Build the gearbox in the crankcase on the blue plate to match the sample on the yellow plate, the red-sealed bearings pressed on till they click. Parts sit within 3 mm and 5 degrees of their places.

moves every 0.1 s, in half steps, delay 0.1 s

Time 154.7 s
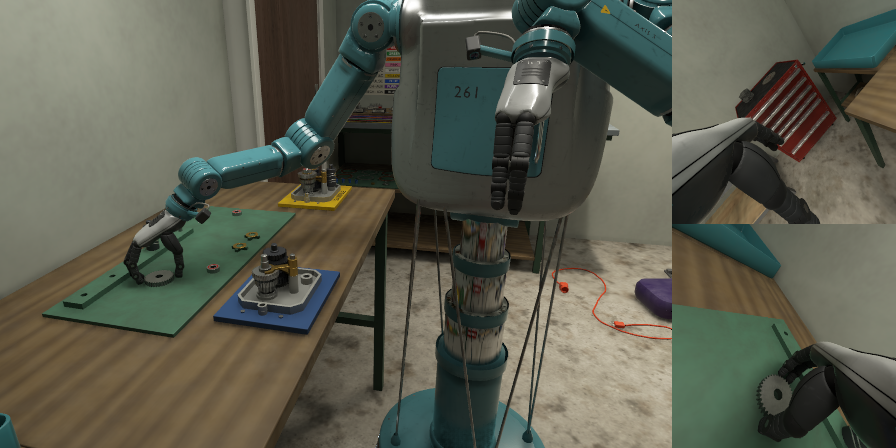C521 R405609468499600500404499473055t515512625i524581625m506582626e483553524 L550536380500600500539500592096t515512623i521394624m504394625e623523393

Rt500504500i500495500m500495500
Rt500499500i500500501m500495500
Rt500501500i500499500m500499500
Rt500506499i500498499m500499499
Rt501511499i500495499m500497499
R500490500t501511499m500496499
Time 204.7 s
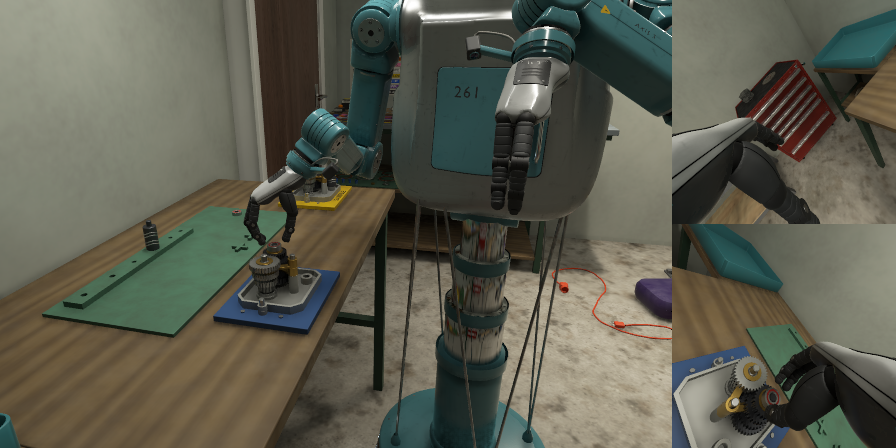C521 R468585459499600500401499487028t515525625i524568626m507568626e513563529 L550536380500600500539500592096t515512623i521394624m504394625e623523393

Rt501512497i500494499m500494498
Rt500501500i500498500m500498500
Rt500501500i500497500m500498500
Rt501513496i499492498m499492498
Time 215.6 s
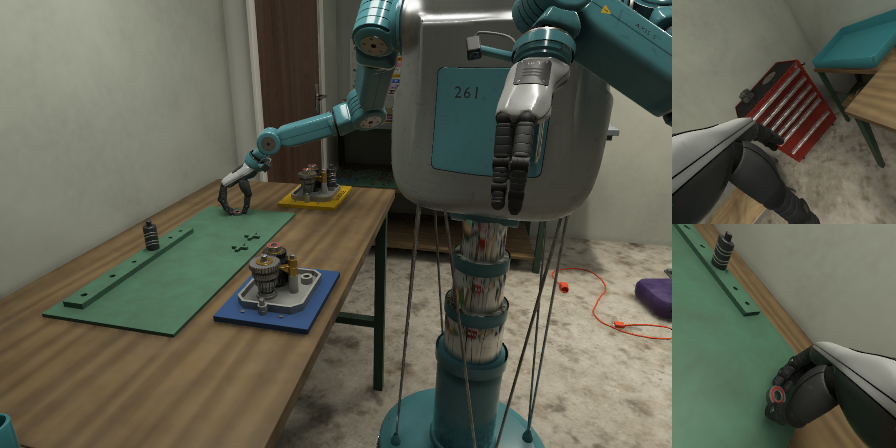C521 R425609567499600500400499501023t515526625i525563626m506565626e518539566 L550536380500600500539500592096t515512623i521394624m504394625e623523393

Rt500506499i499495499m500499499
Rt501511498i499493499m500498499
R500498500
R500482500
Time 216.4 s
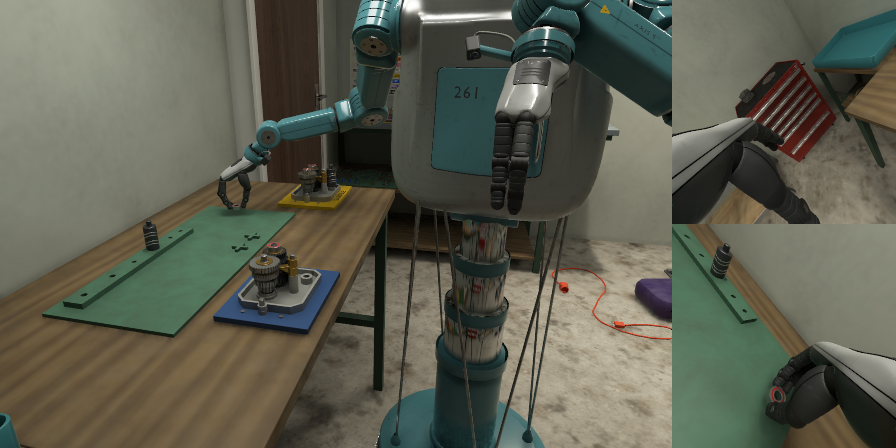C521 R426602563499600500400499501022t515527625i524563626m506564625e522539567 L550536380500600500539500592096t515512623i521394624m504394625e623523393

R522478398t501511497i499493498m500496498
R524480390
R524480388
R524482388
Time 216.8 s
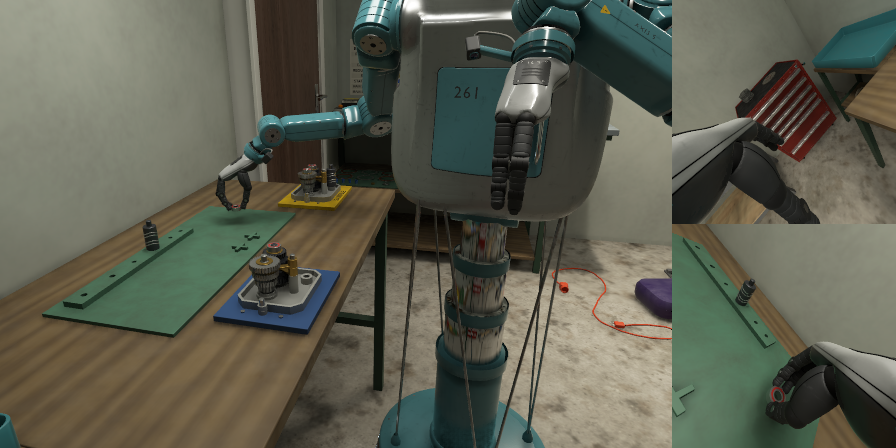C521 R431597541498600500400498501021t515527624i524563626m507564625e526546560 L550536380500600500539500592096t515512623i521394624m504394625e623523393

R522482388e498530464
R522480388e482512486
R522480390e462498504
R524482390e456504496
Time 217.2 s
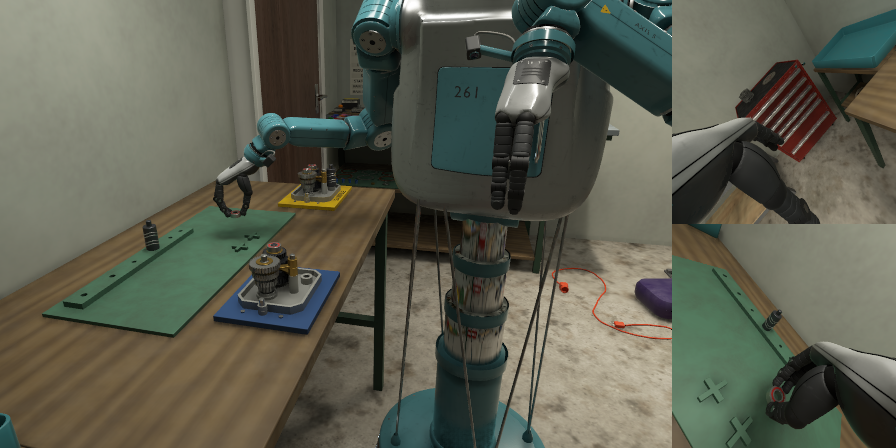C521 R436593518498600500400498501021t515527624i524563626m507564625e523549555 L550536380500600500539500592096t515512623i521394624m504394625e623523393

R524482390e462524468
R524480388e466538444
R524480388e466540432
R524482388
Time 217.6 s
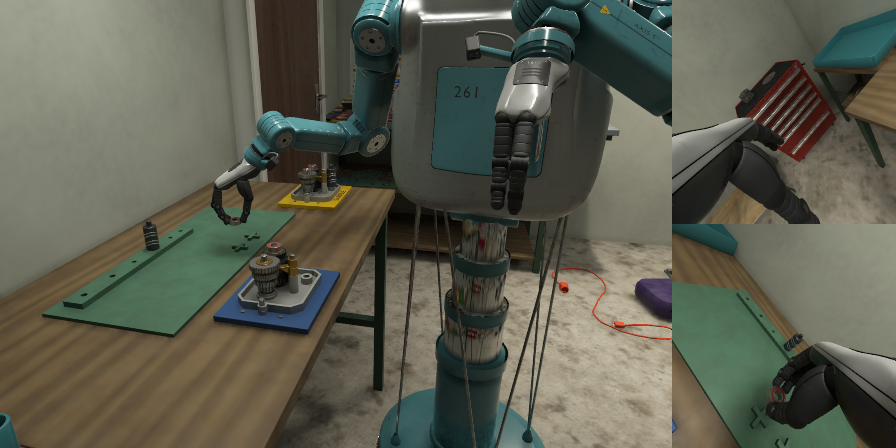C521 R441590495498600500400498501021t515527624i524563626m507564625e515556546 L550536380500600500539500592096t515512623i521394624m504394625e623523393

R524482390500498500500
R524480390
R526480390
R534484394
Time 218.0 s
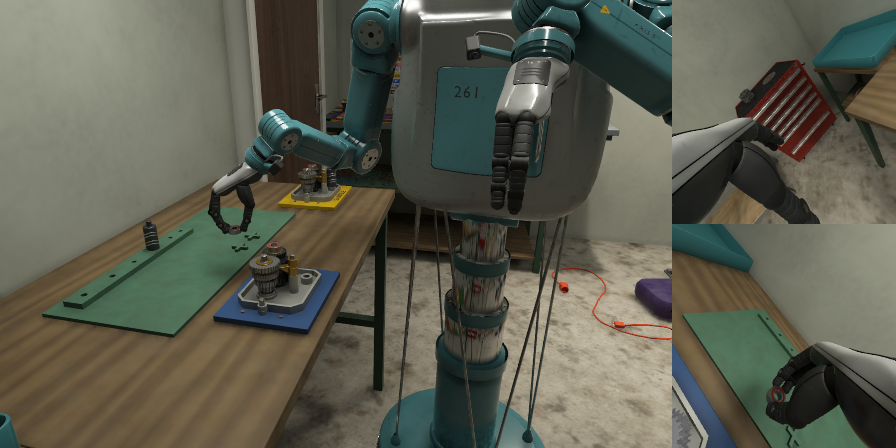C521 R446586472498600500400498500021t515527624i524563626m507564625e509562528 L550536380500600500539500592096t515512623i521394624m504394625e623523393

R546488400e486514420
R560492414e484506444
R570498430e494504458
R564504450e512504468
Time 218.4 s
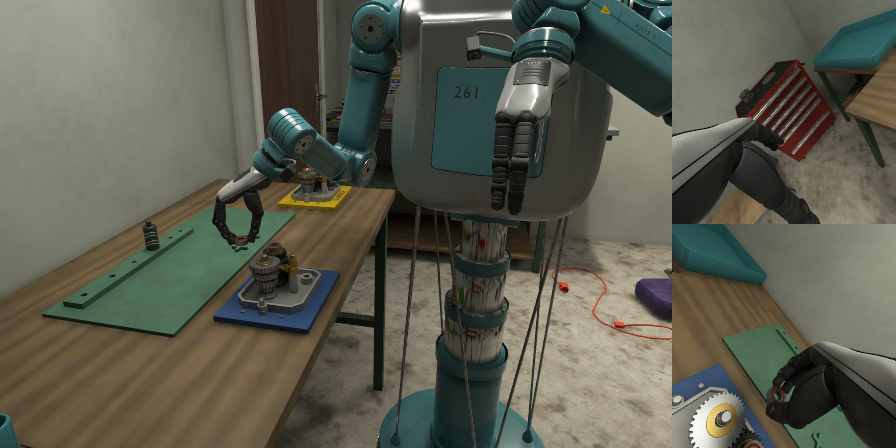C521 R456583453498600500400498500021t515527624i524563626m507564625e507564515 L550536379500600500539500592096t515512623i521394624m504394625e623523393

R552506466e520504478
R528504482
R510502496
hold
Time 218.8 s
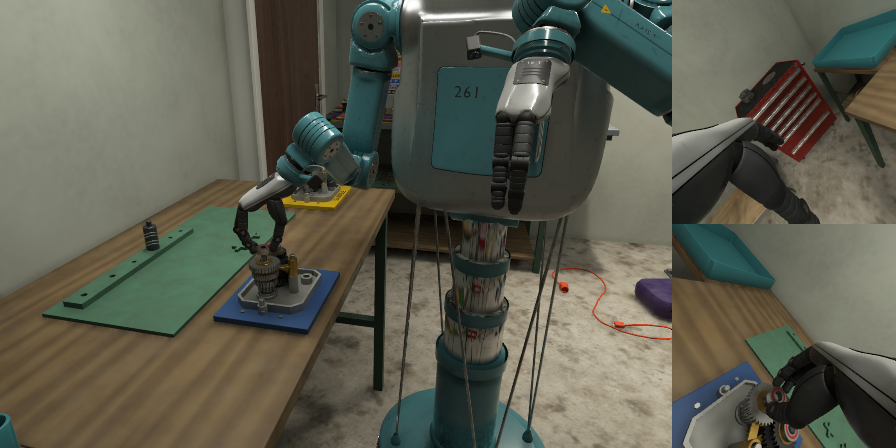C521 R465584447498600500400498500021t515527624i524562626m507564625e510565512 L550536380500600500539500592096t515512623i521394624m504394625e623523393

hold
R500500500
R500502498
R498504498
R498508498
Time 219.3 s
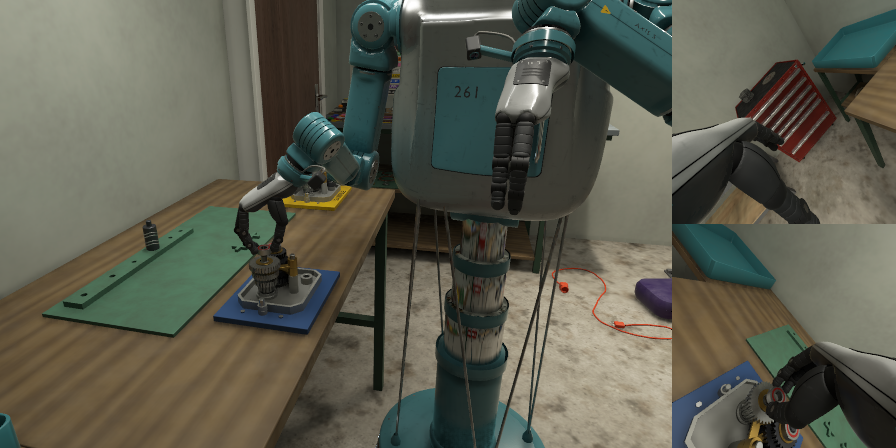C521 R465585447498600500400498500021t515527624i524562626m507564625e510565512 L550536380500600500539500592096t515512623i521394624m504394625e623523393

R500510498
R500514500
R500516500
R500512500
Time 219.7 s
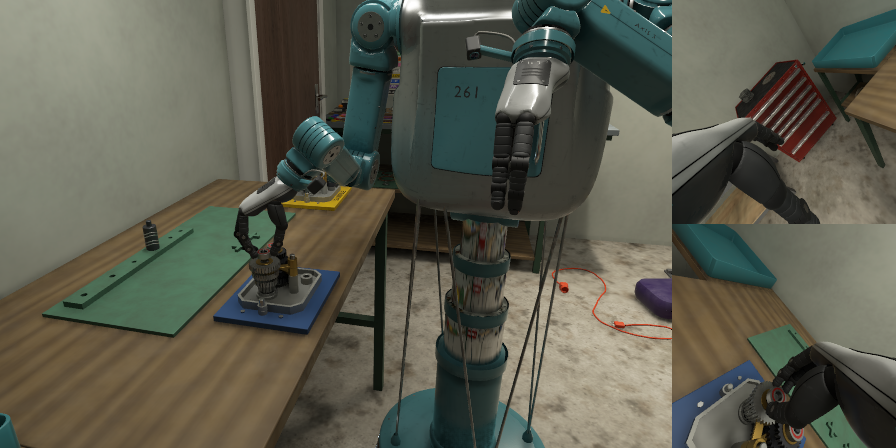C521 R465587447498600500400498500021t515527624i524562626m507564625e510565512 L550536380500600500539500592096t515512623i521394624m504394625e623523393

R500506500
hold
hold
Rt500505499i500497499m500498499
Rt499500500i500499500m500499500
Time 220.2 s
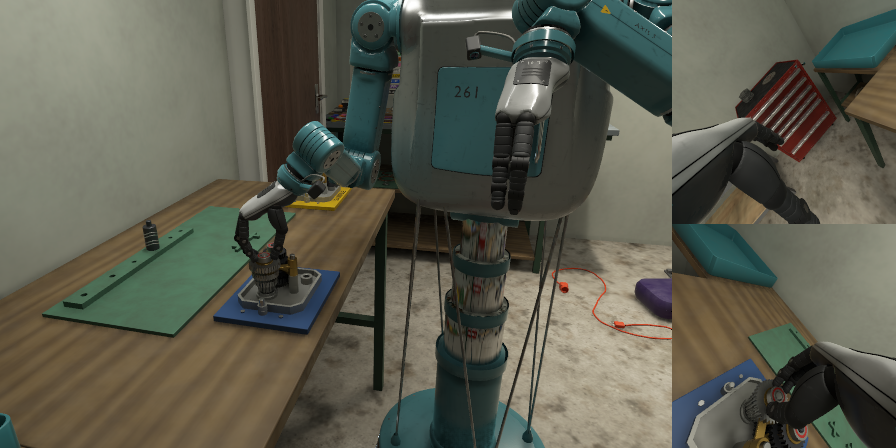C521 R465588447498600500400498500021t515527624i524562626m507564625e511565513 L550536380500600500539500592096t515512623i521394624m504394625e623523393

Rt500499500i500501500m500501500
R500500500500498500500t500499500i499502500m500502500
R500494500t500498500i500503500m500503500
R500488502500500500500t500497500i500503500m500503500
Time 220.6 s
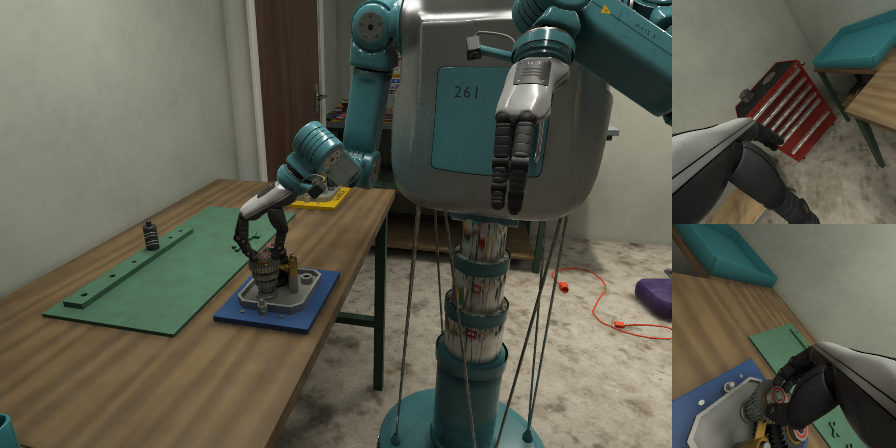C521 R465588447498600500400498499025t515525624i524565626m507567625e511565513 L550536380500600500539500592096t515512623i521394624m504394625e623523393

R500484502500502500500i500503500
R502486502t501499500i500505500
Rt501501500i500503500m500501500
R500496500
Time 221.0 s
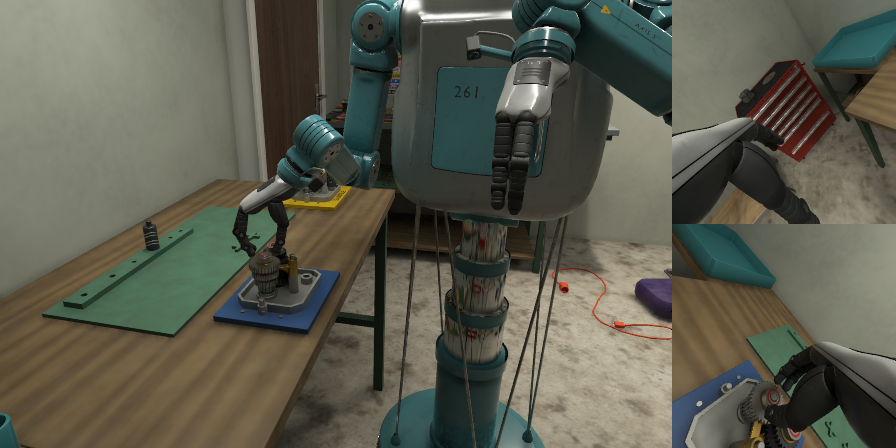C521 R465585447498600500400498500031t515523624i524569626m507569625e510565512 L550536380500600500539500592096t515512623i521394624m504394625e623523393

hold
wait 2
Rt500506500i499493499m500494500
Rt500511500m500489500
Rt500507500i500493500m500495500
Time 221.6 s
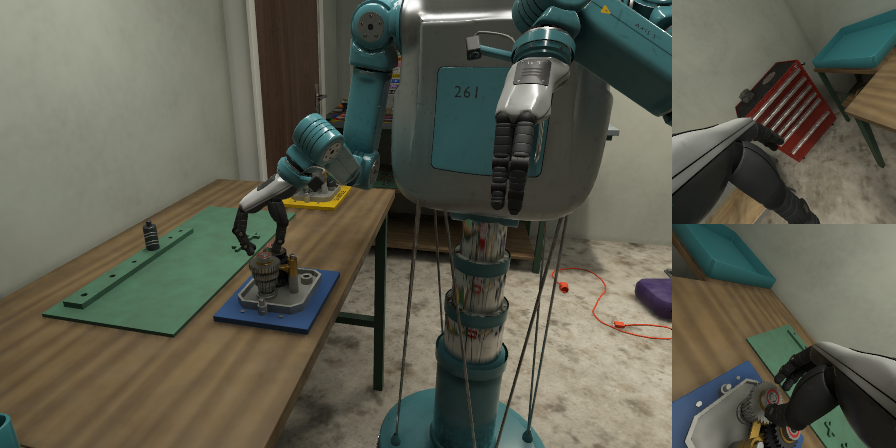C521 R465585447498600500400498500023t515527624i524566626m507566625e510565512 L550536380500600500539500592096t515512623i521394624m504394625e623523393

Rt500504500i500495500m500495500
Rt500503500i500496500m500497500
Rt500509497i499496498m499495498
Rt500501500i500498500m500499500
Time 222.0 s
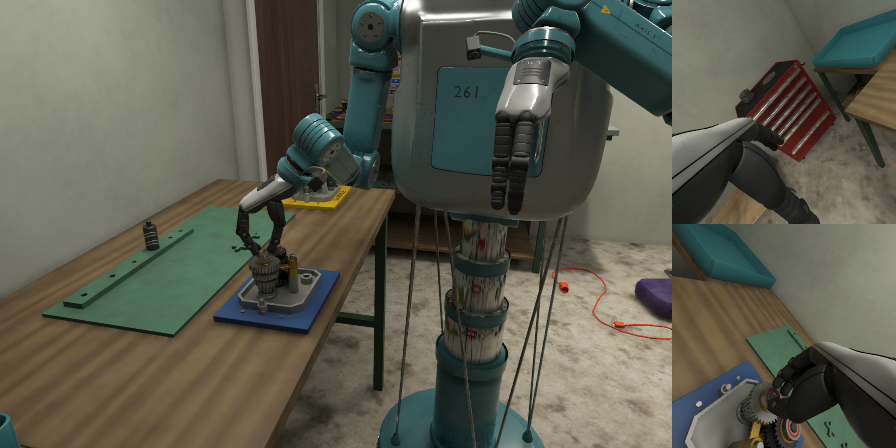C521 R465585447498600500400498500010t515534624i524559625m507559625e510565512 L550536380500600500539500592096t515512623i521394624m504394625e623523393

Rt500506498i500497499m500496499
R500502500t501514495i499493498m500493497
R500504500t500501500i500499500m500499500
R502508500t499493503i501503502m500504502
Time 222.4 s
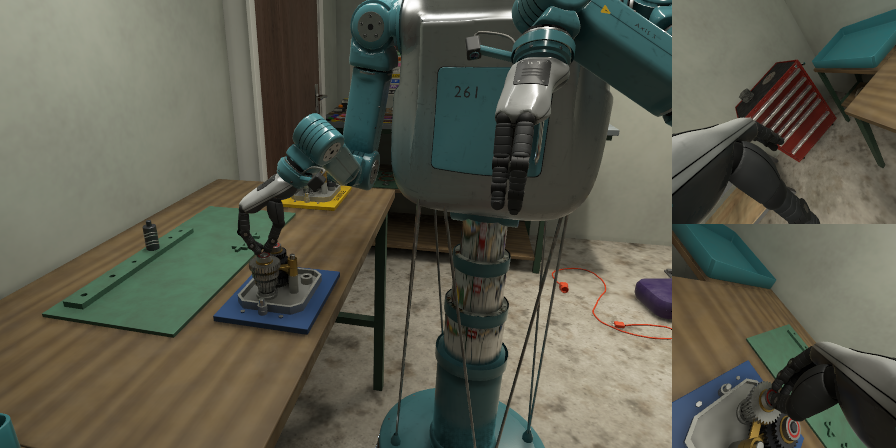C521 R465585447498600500400498500000t516544621i523554624m506553623e510565512 L550536380500600500539500592096t515512623i521394624m504394625e623523393

R502510500
R500512500
R500518502t500495501i500503500
R500524502t500494501
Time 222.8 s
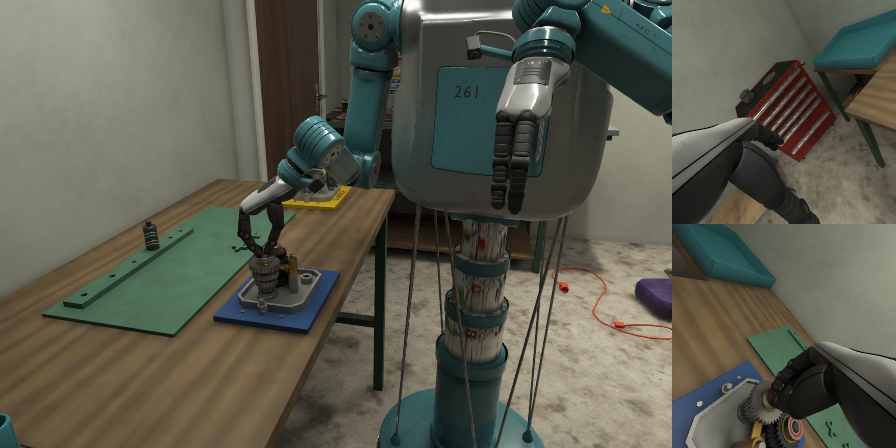C521 R465586447498600500400498500002t515539624i524556625m506557625e511565513 L550536380500600500539500592096t515512623i521394624m504394625e623523393

R502530502m500502501
R502530502t500493501i501504501m500503501
R502530502t500493502
R500528502t501492502
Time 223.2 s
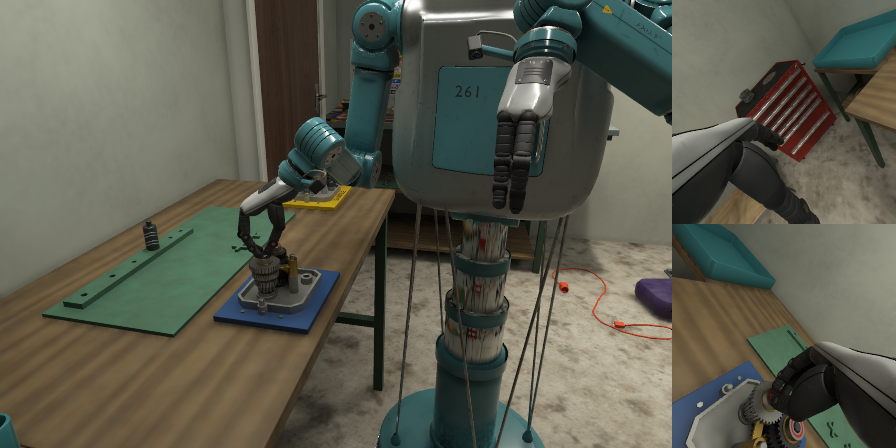C521 R465586447497600499400497500003t515539623i523557624m506557624e511565513 L551536380500600500539500592096t515512623i521394624m504394625e623523393

R502520502t501498501i500502501m500500501
R502510502t501506499i499498500m500497499
R500498502t502512496i499495498m500494497
R500492502t502512496i499494498m500493497
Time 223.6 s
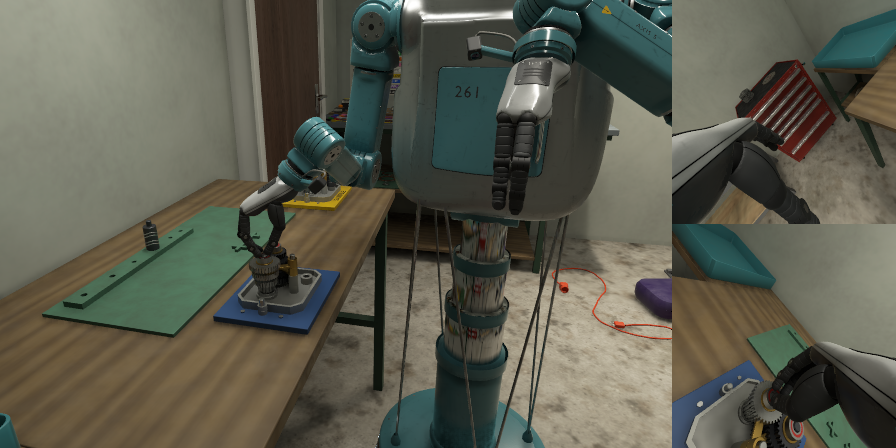C521 R465586447498600499400498500003t515539623i523557625m506557625e511565513 L550536380500600500539500592096t515512623i521394624m504394625e623523393

R500490500t499492503i501503501m500504502
hold
hold
R500500500
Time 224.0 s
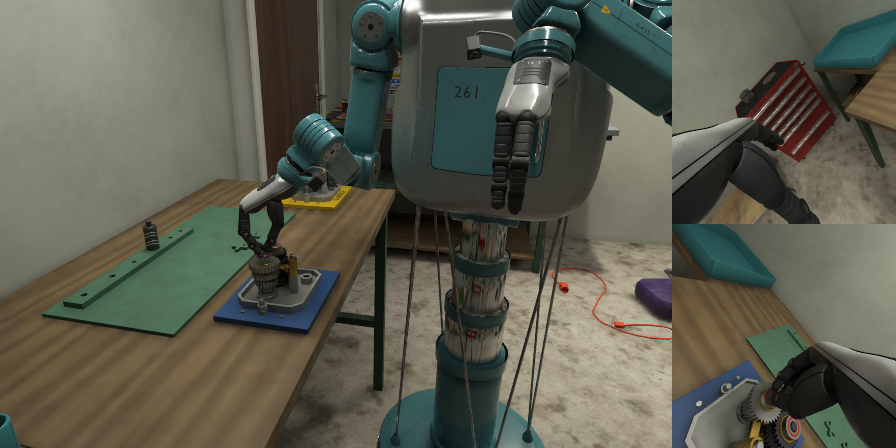C521 R465585447498600500400498500005t515538624i524558625m506557625e511565512 L550536380500600500539500592096t515512623i521394624m504394625e623523393

Rt500497500i500502500m500503500
Rt500492500i500508500m500508500
Rt501487500i500512500m500513500
Ri500510500
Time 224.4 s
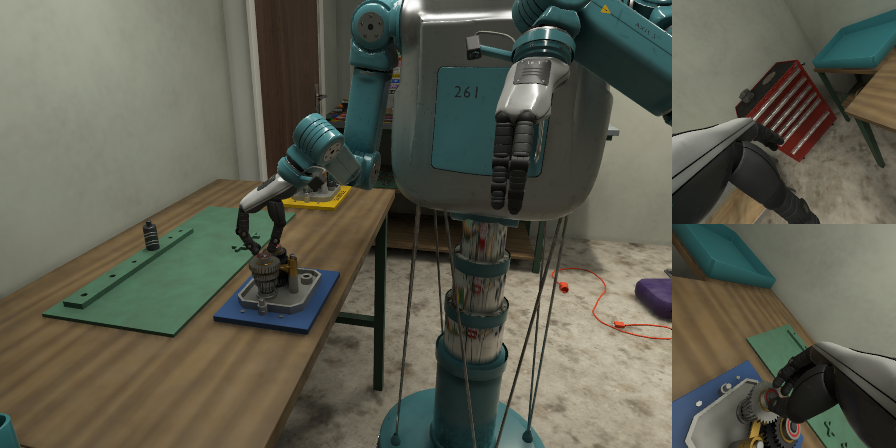C521 R465585447498600500400498500021t515529625i524565625m506566625e511565512 L550536380500600500539500592096t515512623i521394624m504394625e623523393

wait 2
Rt500499500
hold
R500502500
R500516500
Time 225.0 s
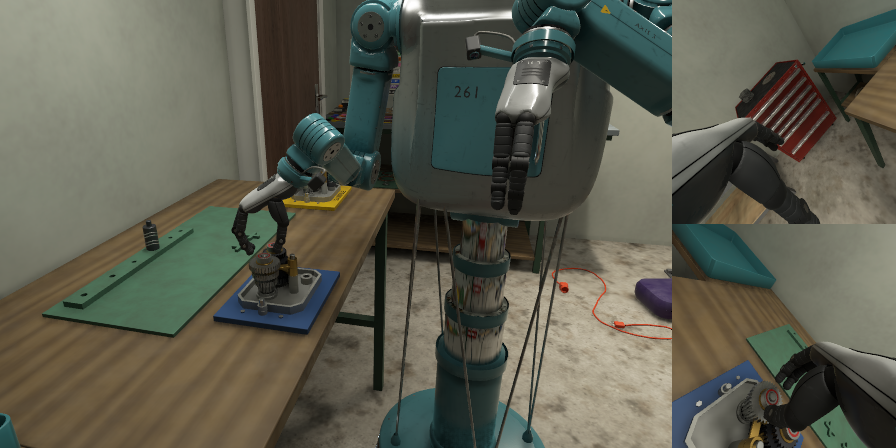C521 R465585447498600500400498500033t515523625i524571625m506571625e511565512 L550536380500600500539500592096t515512623i521394624m504394625e623523393

R498528500
R498522500
hold
R500502500
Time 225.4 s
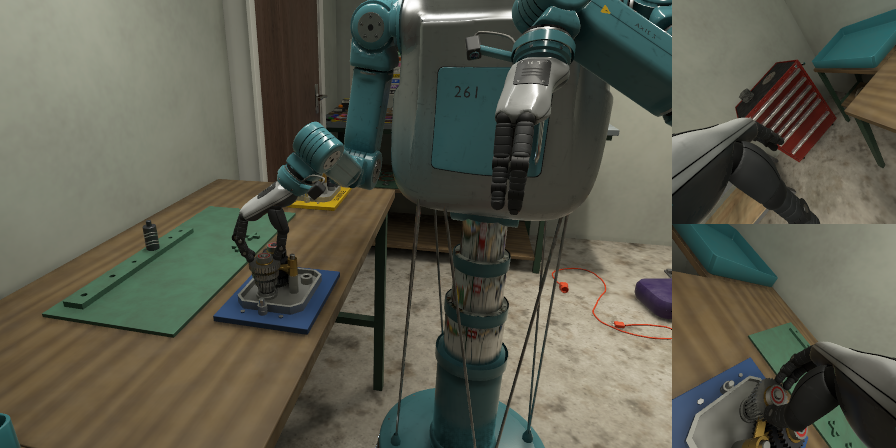C521 R465589447498600500400498500034t515523625i524571625m506571625e512565513 L550536380500600500539500592096t515512623i521394624m504394625e623523393

hold
hold
Rt500506500i500496500m500495500
hold
Ri500496500m500495500
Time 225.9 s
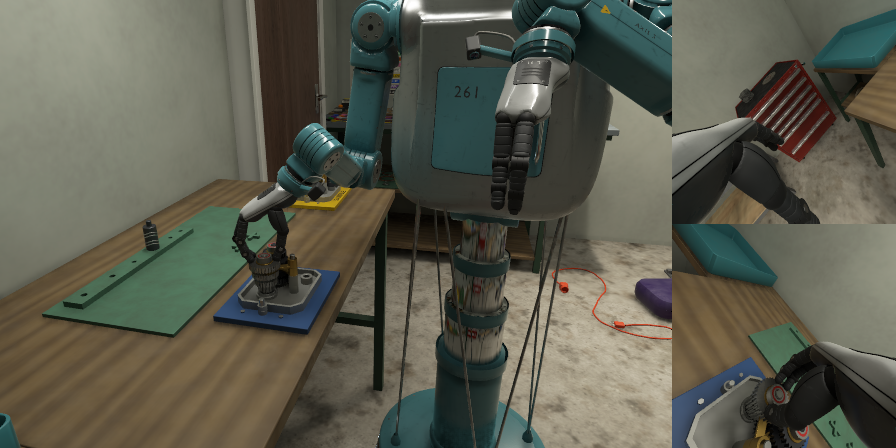C521 R465589447498600500400498500027t515526625i524568625m506568625e512565513 L550536380500600500539500592096t515512623i521394624m504394625e623523393

Rt499500500i500496500m500495500
Ri500496500m500495500
Ri500496500m500495500
Rt500505499i499500500m500499500
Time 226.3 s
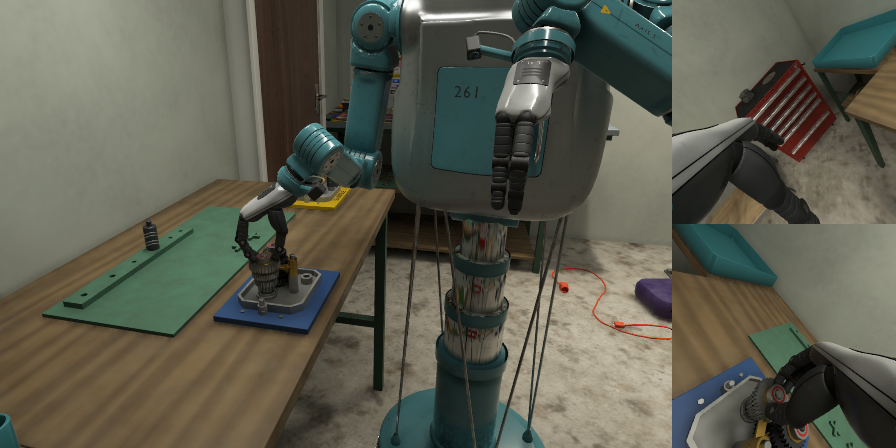C521 R465589447498600500400498500024t515525625i524564625m506563626e512565513 L550536380500600500539500592096t515512623i521394624m504394625e623523393

Rt501512497i499498499m500498498
Rt502518495i499495498m500495497
Rt501517495i499493498m500493497
R500498500
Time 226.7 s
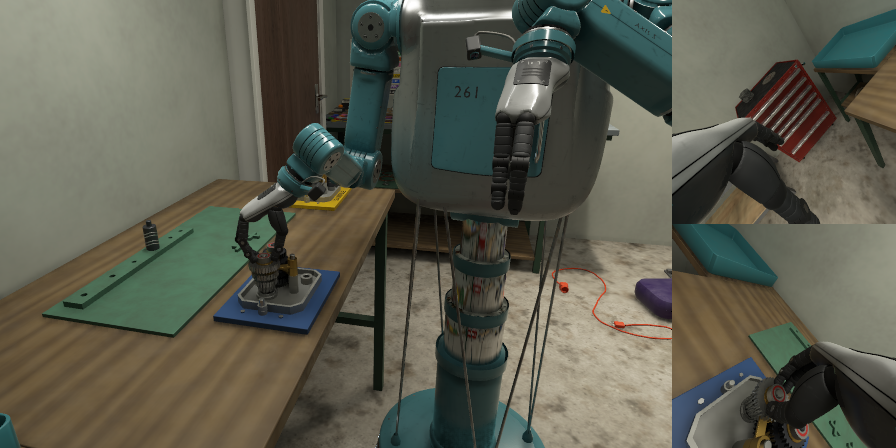C521 R465589447498600500400498500021t515528624i523565625m507564625e512565513 L550536380500600500539500592096t515512623i521394624m504394625e623523393

R500494500t501515496
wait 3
Rt500511497i499494498m499494497
Rt500504499i500498499m500498499
Rt500499500i500501500m500501500
R498492500500498500500t500499500
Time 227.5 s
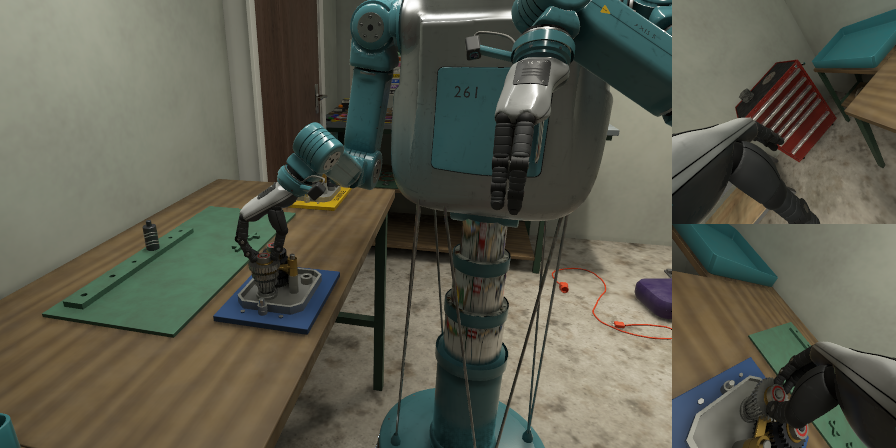C521 R465589447499600500400499500022t515527624i524565625m506564625e512565513 L550536380500600500539500592096t515512623i521394624m504394625e623523393

R492480502t500499500i500502500m500502500e482498498
R480468506t500498500i500503500m500503500
R450474518500502500500t500497500i500503500m500504500
R424490530500504500500m500504500
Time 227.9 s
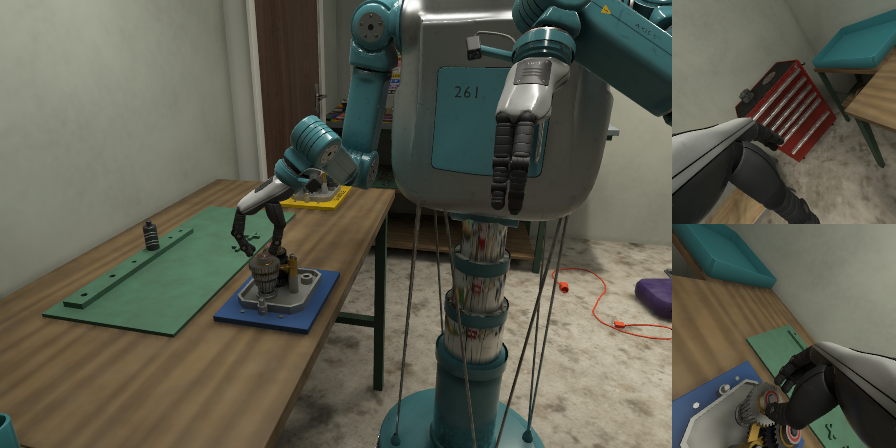C521 R462584448498600500400498499027t515525624i524568625m506567625e507565513 L550536380500600500539500592096t515512623i521394624m504394625e623523393

R412500544500504500500i500502500
R412502556500504500500i500501500
R414502564500504500500e464484542
R416502566500504500500
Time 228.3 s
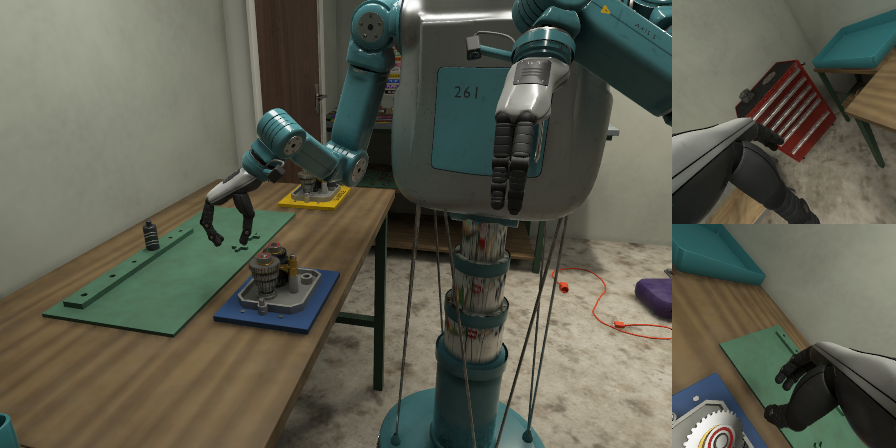C521 R444584457499600500400499503032t515523624i524570625m506570625e500562519 L550536380500600500539500592096t515512623i521394624m504394625e623523393

R418504566500504500500
R418504566500504502500
R418504568500504502500
R418502568500504500500
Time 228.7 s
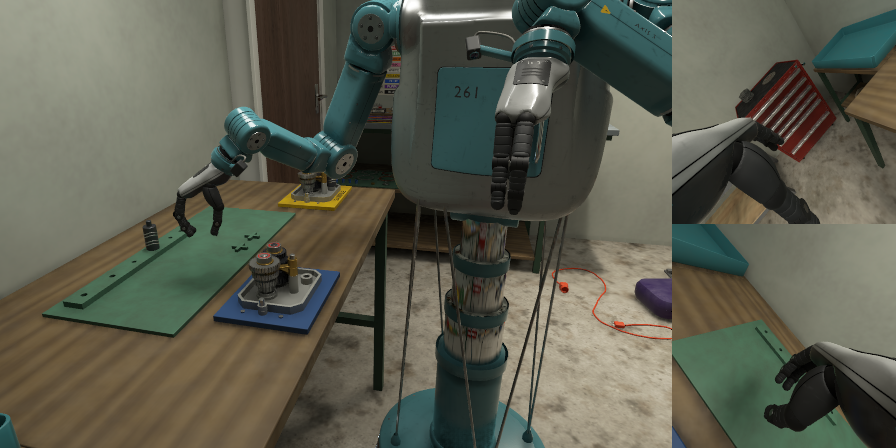C521 R427584471499600500400499505032t515523624i524570625m506570625e494559526 L550536380500600500539500592096t515512623i521394624m504394625e623523393

R418502568500504500500
R418504568500504502500e466476526
R418504566500504502500
R418502566500504502500
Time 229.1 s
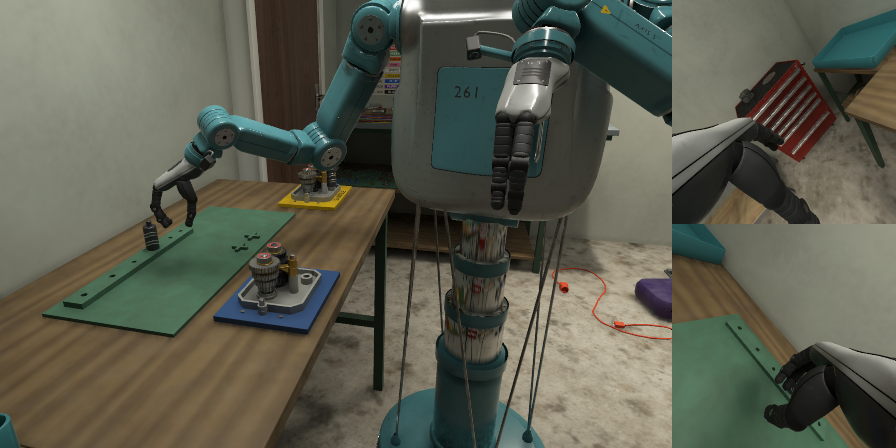C521 R410585485499600500400499508032t515523624i524570625m506570625e487554531 L550536380500600500539500592096t515512623i521394624m504394625e623523393

R422502564500504502500
R428504560500504500500
R442502548500504500500
R456500534
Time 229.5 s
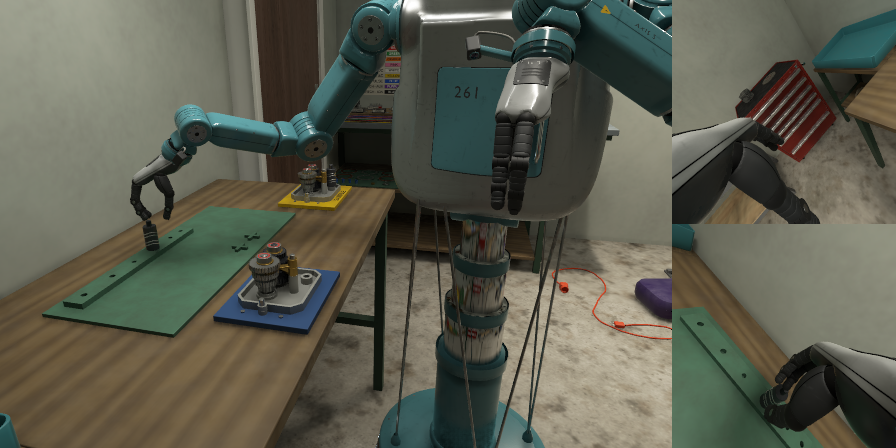C521 R394586498499600500401499511032t515523624i524570625m506570625e480549532 L550536380500600500539500592096t515512623i521394624m504394625e623523393

R476500518
hold
hold
hold
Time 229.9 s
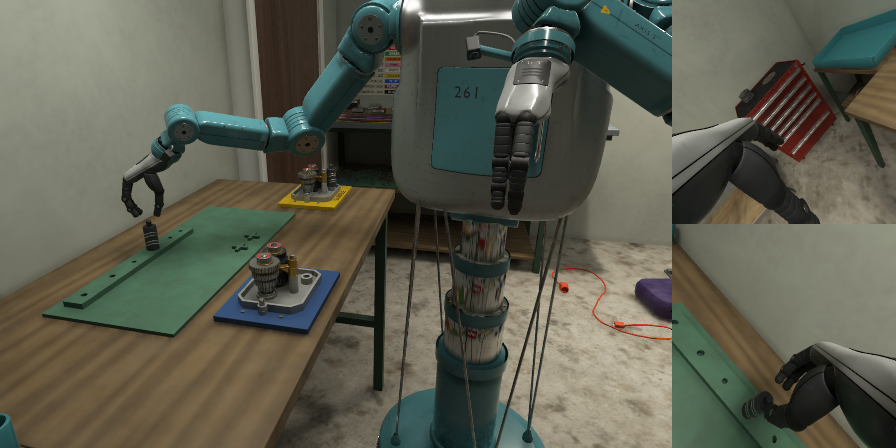C521 R389586501499600500401499511032t515523624i524570625m506570625e479548532 L550536380500600500539500592096t515512623i521394624m504394625e623523393

hold
R500514498t500497500i500503500m500503500
R502528498502500502500
R502534498t500498500m500502500
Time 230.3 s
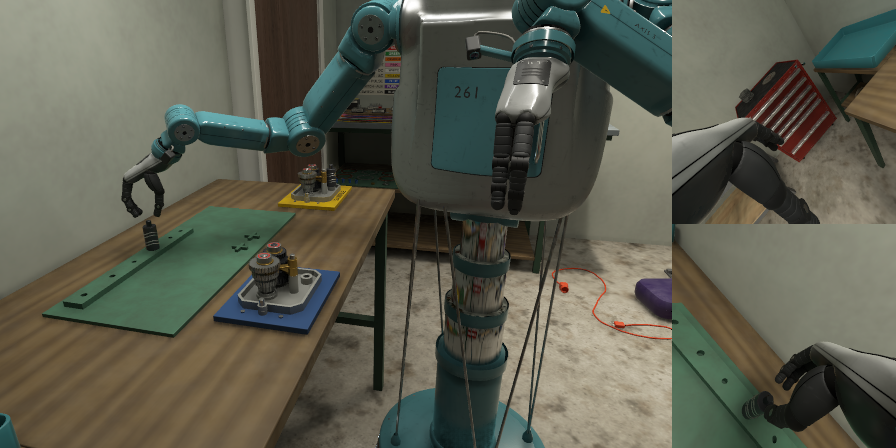C521 R390588501499600500401499511035t515522624i524571625m507572625e479549532 L550536380500600500539500592096t515512623i521394624m504394625e623523393

R500532500
R500530500
R500528500
R500518500
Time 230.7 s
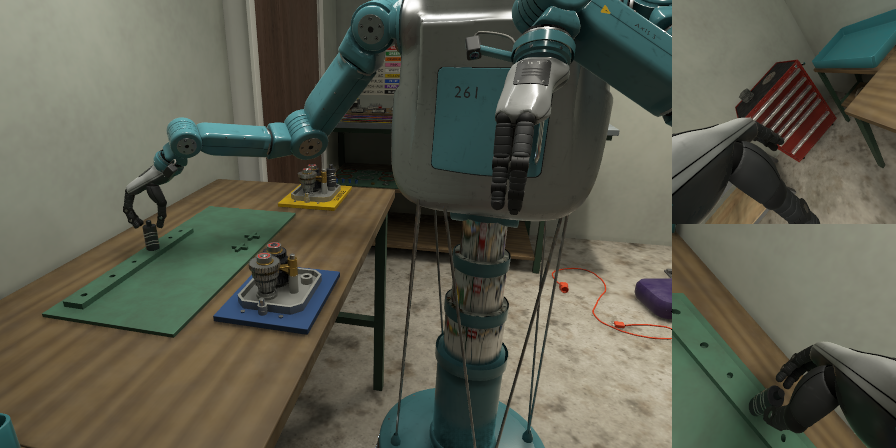C521 R390594501498600501401498511037t515521624i524573625m507573625e481550531 L550536380500600500539500592096t515512623i521394624m504394625e623523393

R500506500
hold
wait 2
Rt500503500i500498500m500497500
Rt500506500i500496500m500495500
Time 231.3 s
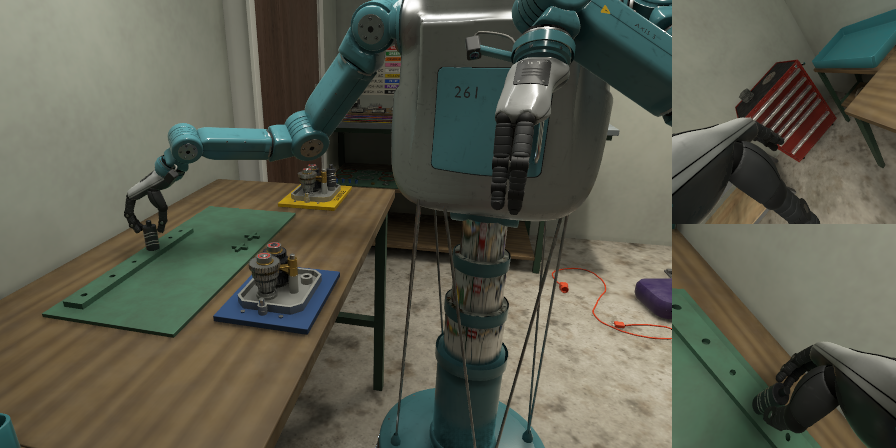C521 R390596501498600501401498511037t515521624i524573625m507573625e481550530 L550536380500600500539500592096t515512623i521394624m504394625e623523393

Ri500496500m500495500
Rt500505500i500496500m500495500
Rt500504500i500496500m500495500
Rt500499500i500496500m500499500
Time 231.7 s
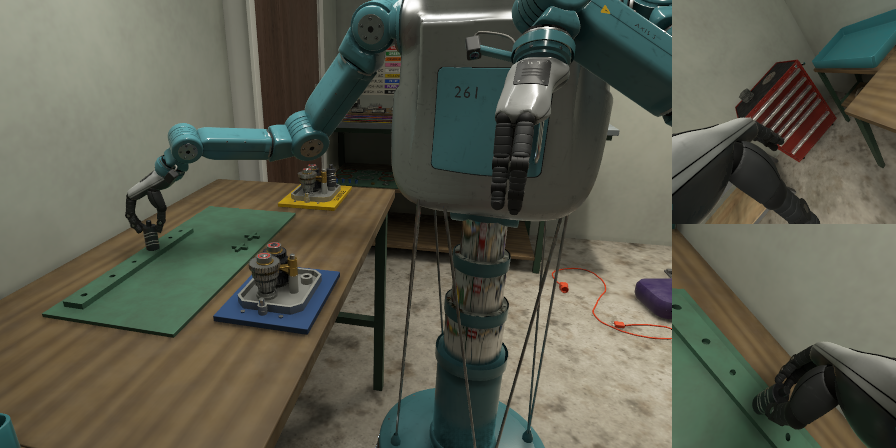C521 R390596501498600501401498511026t515527624i524568625m507567626e481550530 L550536380500600500539500592096t515512623i521394624m504394625e623523393

Ri500496500
Rt500505499i500499500m500497499
Rt501511497i500499499m500495498
Rt501512497i500498499m500495498
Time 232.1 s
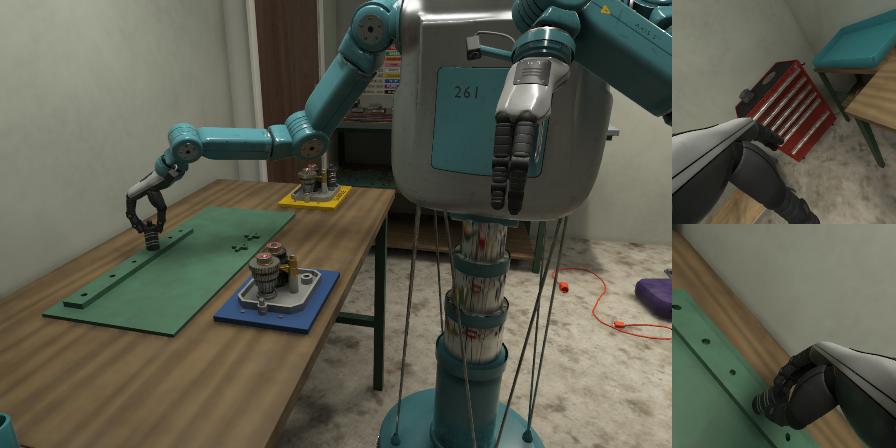C521 R390596501498600501401498511025t515526624i524566626m507566625e481550530 L550536380500600500539500592096t515512623i521394624m504394625e623523393

R500496500t501510498i499497499
R500480500i499496499m499494498
R504462498
R526460490t500510498
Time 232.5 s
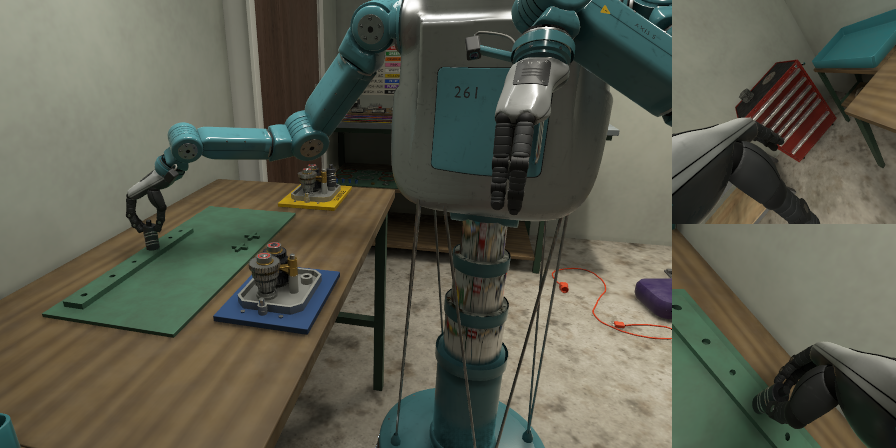C521 R390593501498600501401498511023t516528624i524566625m506566625e480550531 L550536380500600500539500592096t515512623i521394624m504394625e623523393

R554468480t500511497i499495499e528510518
R582482470t500512497i499494499m500493498e546520518
R596490462e556526512
R604496460e562530506
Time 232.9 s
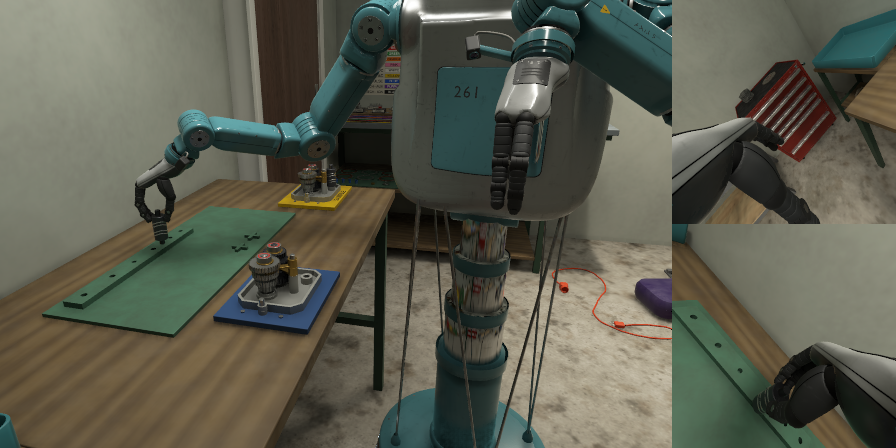C521 R402588496498600501401498511023t515528624i523566625m506566626e489554534 L550536380500600500539500592096t515512623i521394624m504394625e623523393

R604496458e560526504
R606498460
R606498460
R606498460
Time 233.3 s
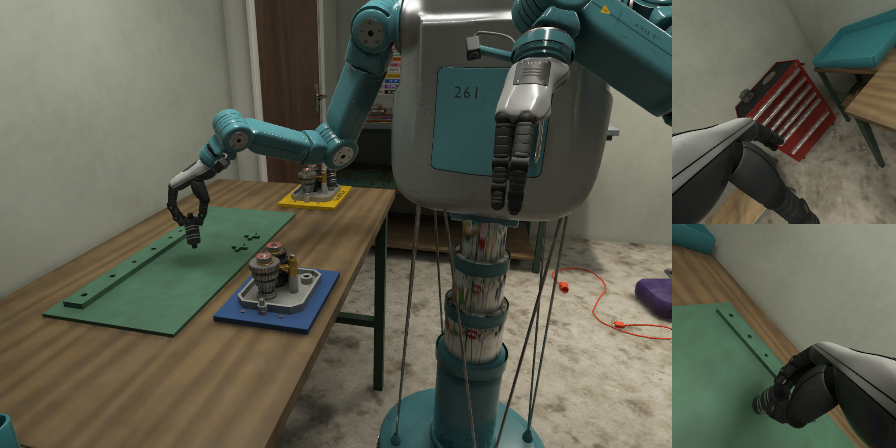C521 R424587488497600501401497511023t515528624i523566625m506566626e502559535 L550536380500600500539500592096t515512623i521394624m504394625e623523393

R604496458
R600496460e548510496
R594498462e526500510
R578498470e514498512
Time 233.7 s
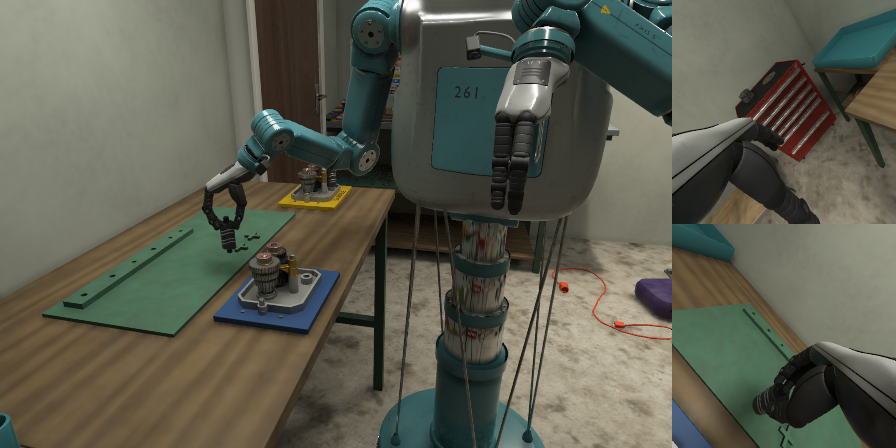C521 R445586480497600501401497511023t515528624i523566625m506566626e512561535 L550536379500600500539500592096t515512623i521394624m504394625e623523393

R556498478
R530500488
R512500494
hold
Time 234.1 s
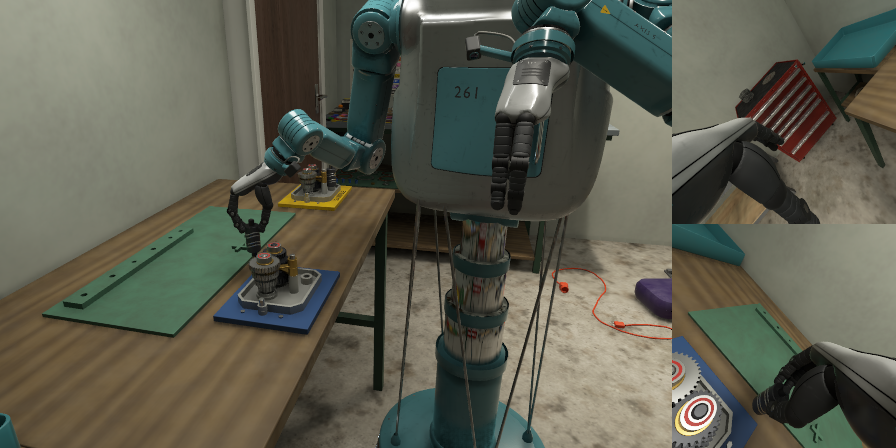C521 R455586476498600501401498511023t515528624i523566625m506566626e515561535 L550536379500600500539500592096t515512623i521394624m504394625e623523393

hold
R520498494e496496508
R542496488e496494514
R562496484e510498508
